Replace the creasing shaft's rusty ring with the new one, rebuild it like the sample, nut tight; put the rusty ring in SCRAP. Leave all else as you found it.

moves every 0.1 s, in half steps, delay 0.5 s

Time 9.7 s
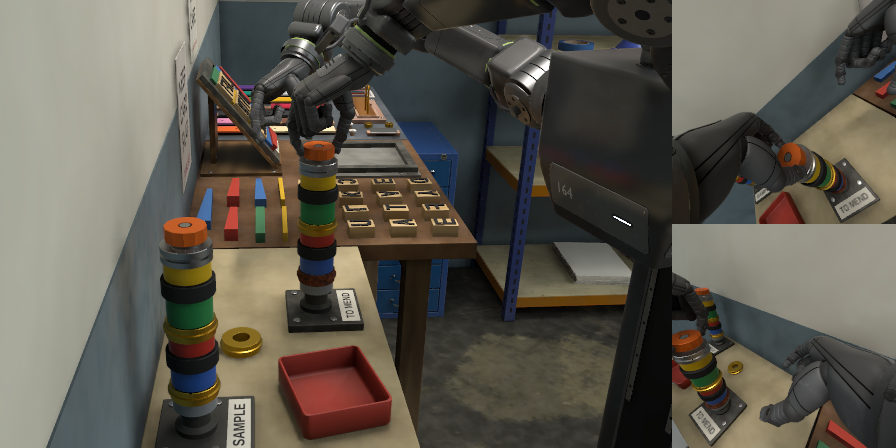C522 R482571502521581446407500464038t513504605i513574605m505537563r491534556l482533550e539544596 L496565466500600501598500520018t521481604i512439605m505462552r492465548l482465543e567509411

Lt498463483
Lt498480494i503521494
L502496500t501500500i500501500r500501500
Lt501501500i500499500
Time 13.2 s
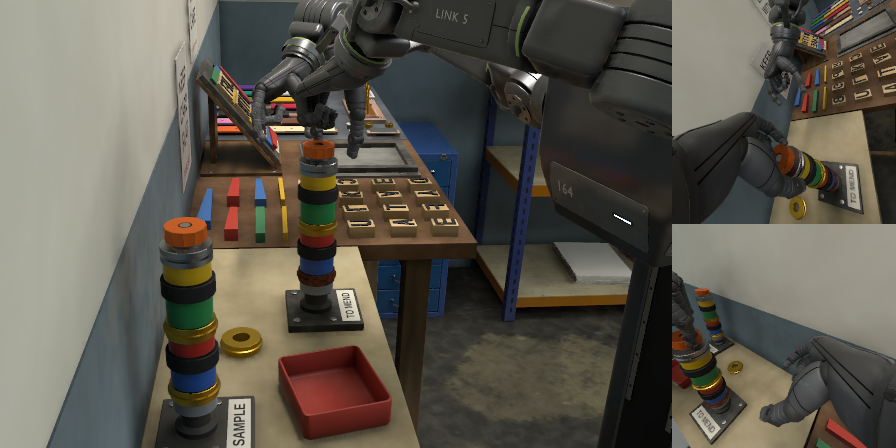C522 R482571503521581445407500464038t513504605i513574605m505537563r491534556l482533550e539544596 L499564467500600500572500430032t513491605i515429606m505464562r492466555l482467550e564526393

L541498564i503511501
L508500574
L468502552e464496544
L444504517i500496500
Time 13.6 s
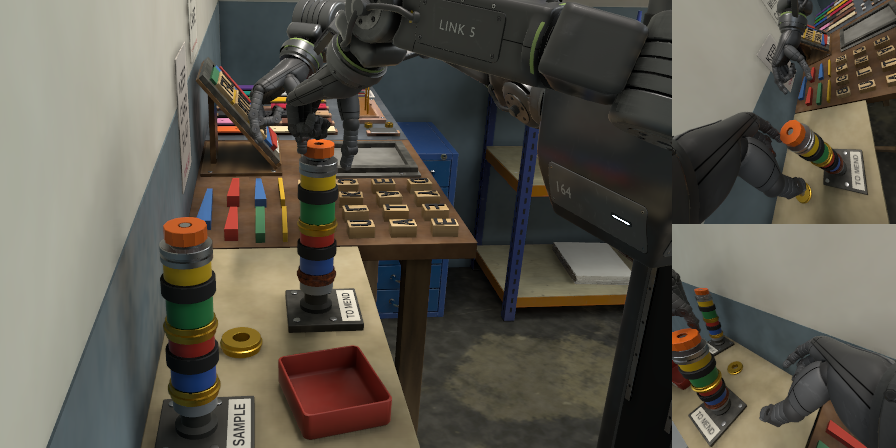C522 R482571502521581445407500464038t513504605i513574605m505537563r491534556l482533550e539544596 L499564457500600501572501431036t513491604i510422604m505464562r492466555l482467550e568527387

L443500479i500495500
L457498450i499493500
L483500436i498498500
L518500439i498502500
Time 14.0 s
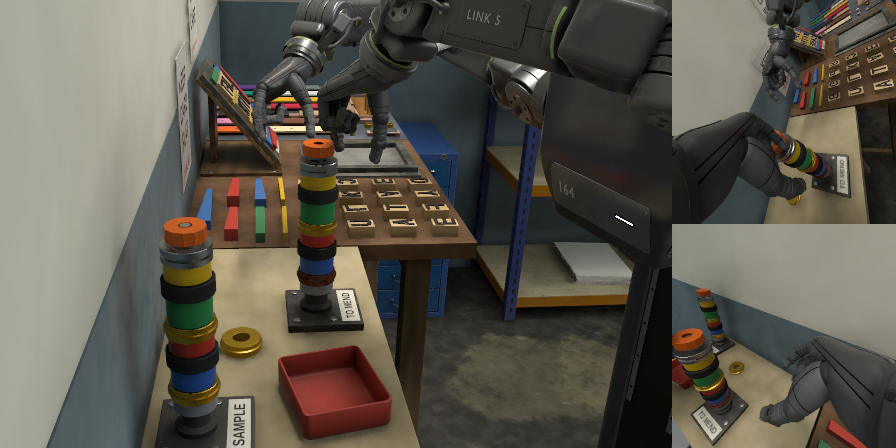C522 R483571503521581445407500464038t513504605i513574605m505537563r491534556l482533550e539544596 L506564464500600500572500431029t513491604i513437605m505464562r492466555l482467550e569525389

L546498458i498505500
L565498490i499508500e537486470
L562498524i502510501
L550498556i503510501
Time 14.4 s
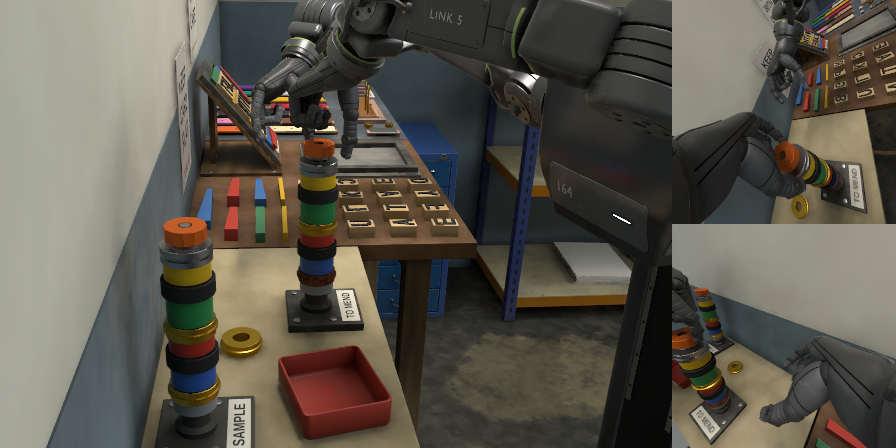C522 R482571503521581445407500464038t513504605i513574605m505537563r491534556l482533550e539544596 L497564465501600500572500430033t513491605i514427605m505464562r492466555l482467550e564527393

L519498571
L480500561i501496500
L451500529i501495500
L440500491i500494500
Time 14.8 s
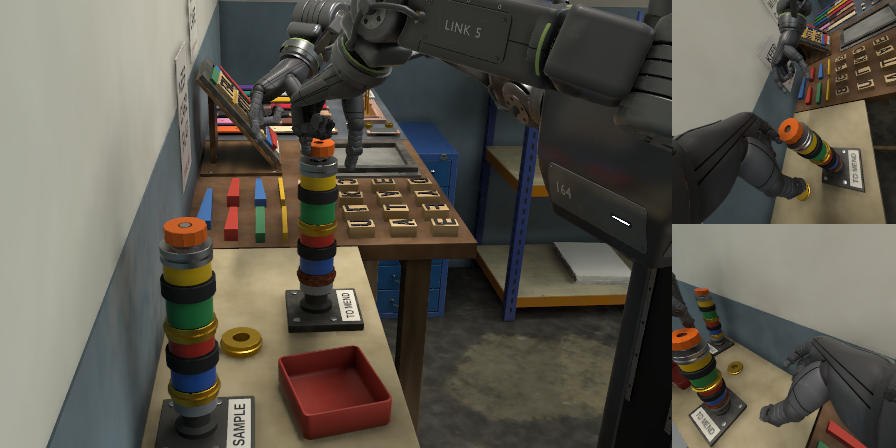C522 R482571502521581445407500464038t513504605i513574605m505537563r491534556l482533550e539544596 L500564456500600501573500431035t513491604i510425605m505464562r492466555l482467550e569527387

L452500461i499493500
L475500438i499496500e507514481
L506500436i498501500
L538498450i498504500
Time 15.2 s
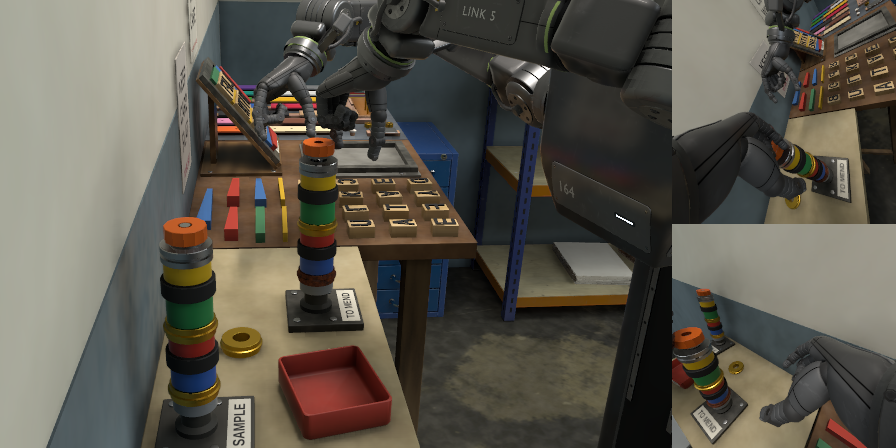C522 R483571503521581445407500464038t513504605i513574605m505537563r491534556l482533550e539544596 L505564466500600500572500431028t513491604i513437605m505464562r492466555l482467550e568524391

L559498480i498508500
L567496513i500511501
L555496543i503511501
L537496572i503511501
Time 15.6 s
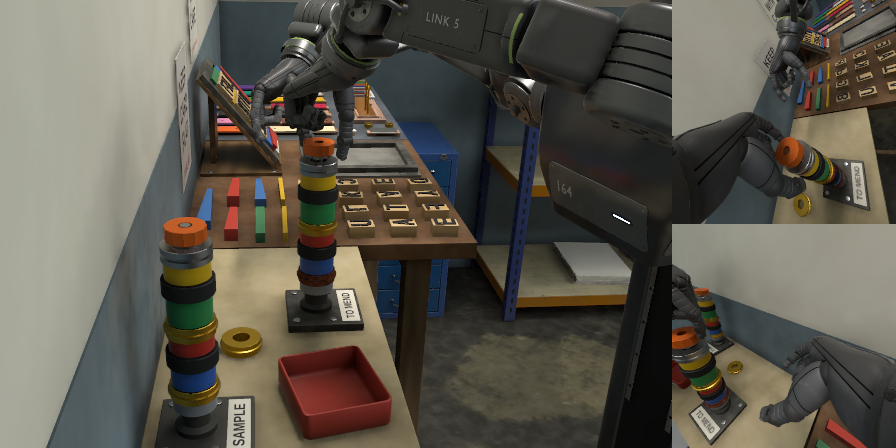C522 R482571503521581445407500464038t513504605i513574605m505537563r491534556l482533550e539544596 L496564463501600500572500430034t513491605i514426605m505464562r492466555l482467550e564528392

L499498570i502500500e469490541
L460500543i501497500
L441502503i500496500
L446500468i500495500
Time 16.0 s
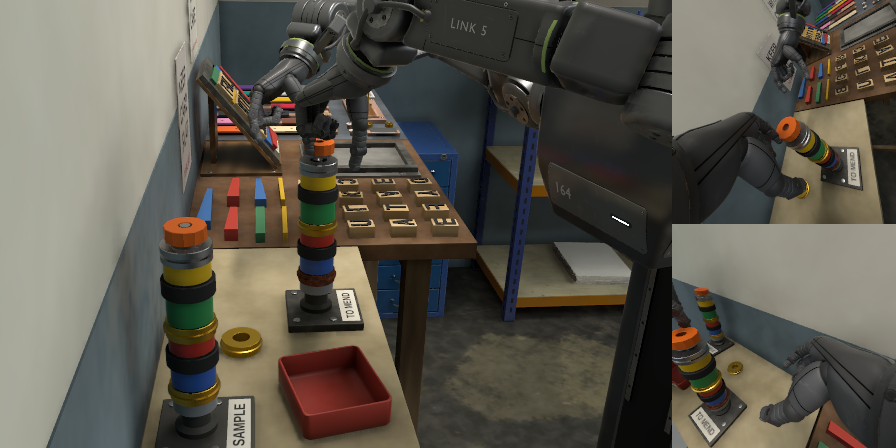C522 R481572502521581446407500464038t513504605i513574605m505537563r491534556l482533550e539544596 L501564456500600500574500432035t513491604i510425605m505464562r492466555l482467550e570527386

L467500444i498494500
L498500435i498500500
L530498448i499503500
L555498471i500505500e539494462
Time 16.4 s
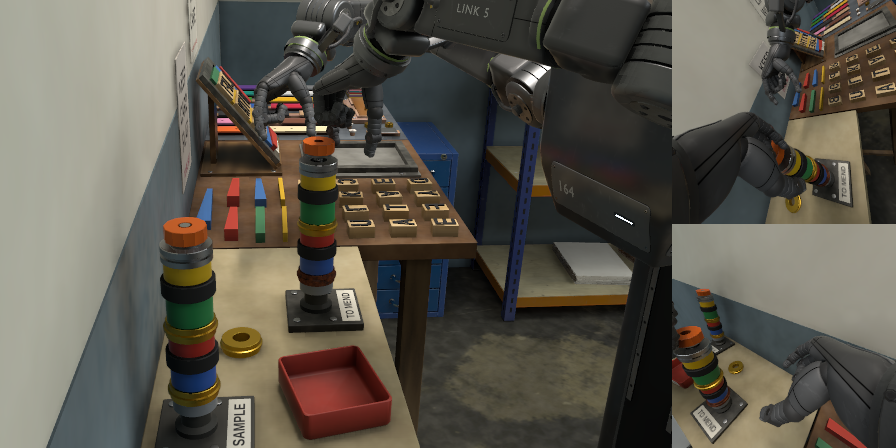C522 R483571503521581445407500464038t513504605i513574605m505537563r491534556l482533550e539544596 L504563467500600500572500431029t513491605i513436605m505464562r492466555l482467550e567524392

L561496503i501505500e530484479
L556498537i502505501e515478500
L535498558i502499501
L500500564
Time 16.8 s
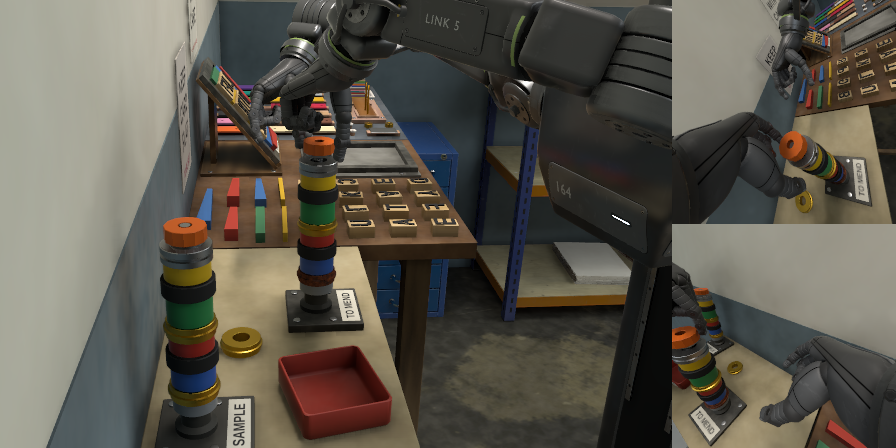C522 R482571502521581445407500464038t513504605i513574605m505537563r491534556l482533550e539544596 L496564461501600500572500431034t513491605i512426605m505464562r492466555l482467550e565528391

L465500547i501495500
L438500523i500494500
L439500505
L460500496i499498500
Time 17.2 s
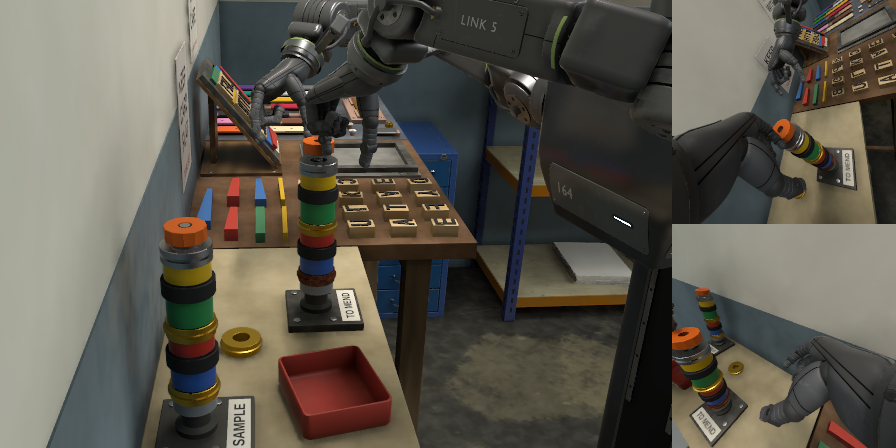C522 R482571502521581446407500464038t513504605i513574605m505537563r491534556l482533550e539544596 L504563458500600501573500431029t513491604i512435605m505464562r492466555l482467550e570526386

Li499500500
Li499501500
hold
hold
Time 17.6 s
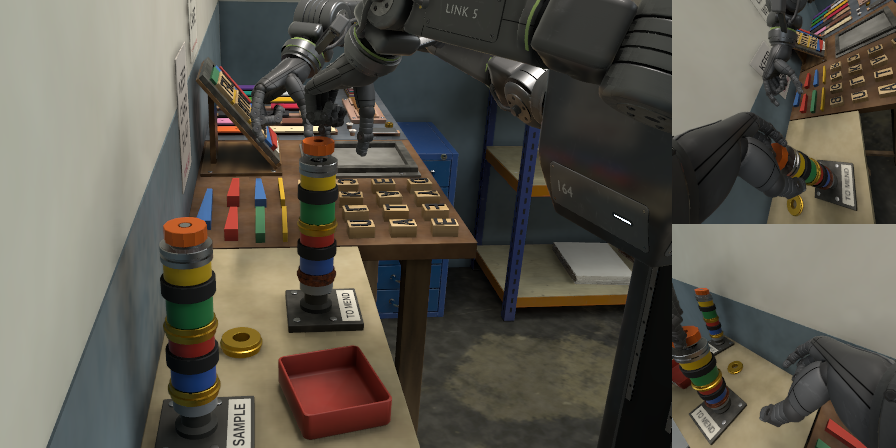C522 R482571503521581445407500464038t513504605i513574605m505537563r491534556l482533550e539544596 L501563467501600500572499430031t513491605i514431606m505464562r492466555l482467550e565525393

hold
hold
R501498502500502500500
R500496508500504500500 L504498499
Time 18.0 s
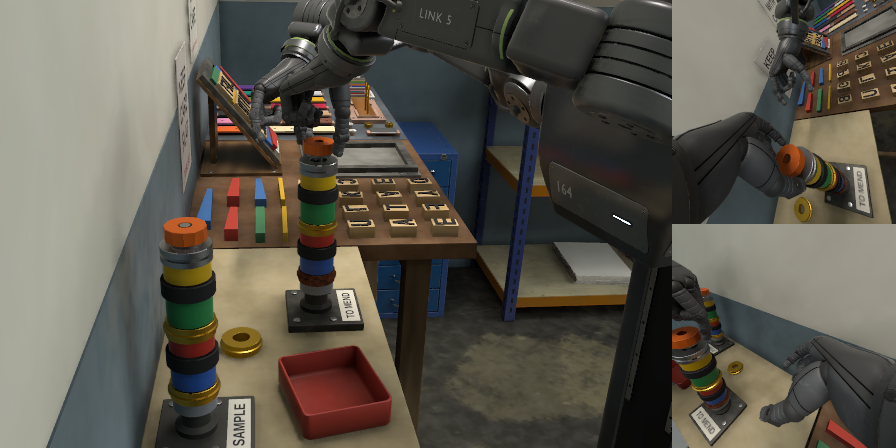C522 R482571502521581445407500464038t513504605i513574605m505537563r491534556l482533550e539544596 L496563467501600500572500431032t513491604i513430606m505464562r492466555l482467550e562527396

R498496516500506500500
R496496522500506500500e512504509
R497496526498508501500e518502511
R496496530498510501500e521502514
R496496532496512499500e521506514
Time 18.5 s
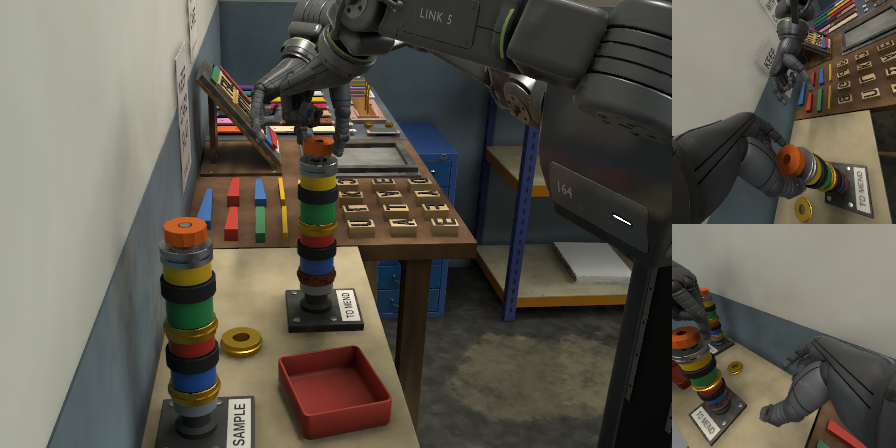C522 R482571503521581445406500465038t513504605i513574605m505537563r491534556l482533550e539544596 L496563467500600500572500431032t513491604i512430606m505464562r492466555l482467550e562527396

R495498536496512499500e521508514
R495500536494512499500e523516516
R496500532494512499500e521520516
R499502529493512496500e517522513
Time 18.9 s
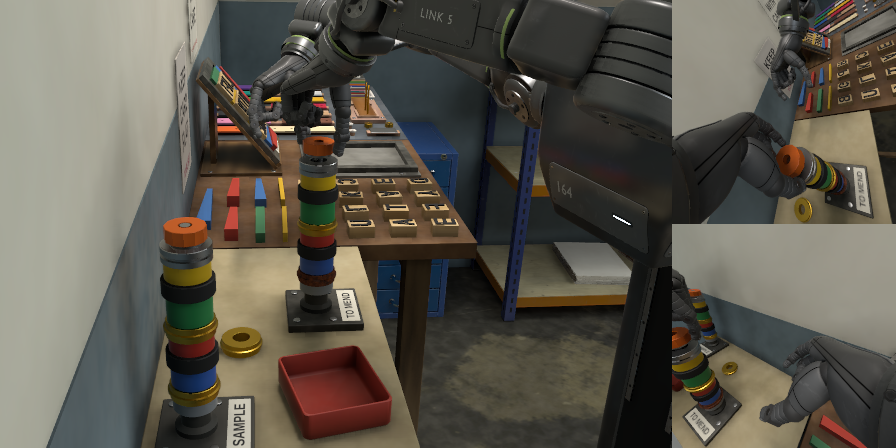C522 R481571507519581444405500468038t513504605i513574605m505537563r491534556l482533550e541545597 L496563467500600500572500431032t513491604i512430606m505464562r492466555l482467550e562527396

R501504521491510496500e515526512
R502506515491508496500e510528509
R505506505489504495500e503530505
R507508496489502495500e497534503
